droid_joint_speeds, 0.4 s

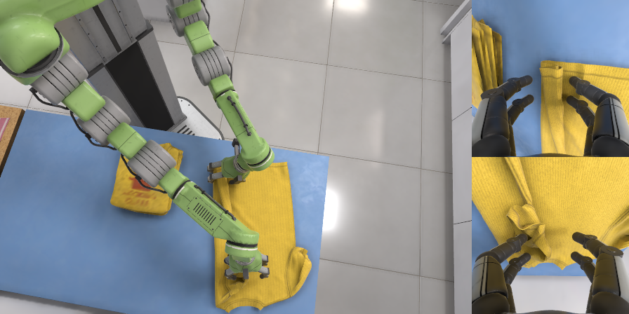R joints -7 37 33 22 19 -93 -14, 720 -165 848, 25 -13 -96, 65 76 7, 71, tips 18 -44 147, 18 43 147, -18 43 147, -18 -43 146. L joints -17 -9 73 31 73 -132 -61, 440 -17 833, -28 -33 -90, 58 69 -43, 58, tips 19 37 147, 18 -37 147, -18 -36 147, -18 36 147. Torso joints 689. Base. Camera 696 -181 2000, -22 20 -95, 68 73 -1

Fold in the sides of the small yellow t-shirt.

[0.00, -0.10, 0.15, 0.02, 0.07, -0.15, 0.04, 0.39, 0.000, 0.000, 0.000, 0.000, 0.000, 0.000, 0.000, 0.000, 0.000, 0.000, 0.000, 0.000, -0.13, -0.11, 0.08, 0.14, -0.22, 0.03, 0.09, 0.52, 0.000, 0.000, 0.000, 0.000, 0.000, 0.000, 0.000, 0.000, 0.000, 0.000, 0.000, 0.000, 0.000, 0.000, 0.000, 0.000]
